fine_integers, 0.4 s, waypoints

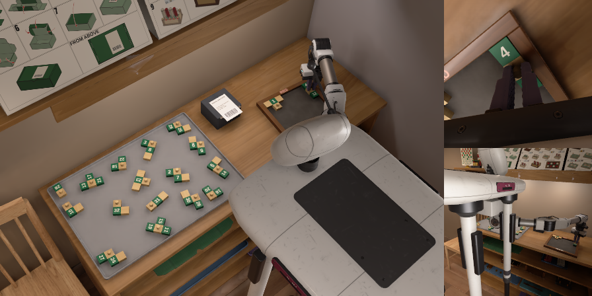R 621 -572 37, 0 1 -100, -48 -88 0, 11. Base. Camera -222 616 1593, 44 -37 -82, -62 -78 3
62106,-57243,3705,-30396,7716,55,1063,0,0,0

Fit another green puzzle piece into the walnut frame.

62183,-57256,3639,-30408,7702,26,3063,26,25,2
